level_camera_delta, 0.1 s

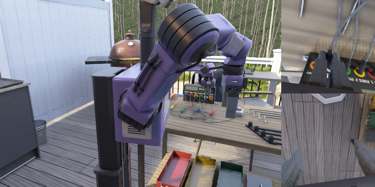R 299 265 675, 0 100 0, 24 0 97, 94. L 494 468 1493, 9 98 18, -91 0 42, 12. Base. Camera 563, 0 29 96, 100 1 0

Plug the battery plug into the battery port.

R500500500 L528528507501500499488 B500500500
